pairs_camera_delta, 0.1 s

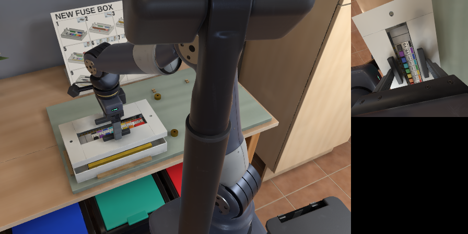R -184 22 952, -3 72 69, -45 -63 63, 86. Camera 806, 3 -72 -70

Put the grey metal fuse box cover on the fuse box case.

position x=-1 y=+5 z=+5 grip=-10
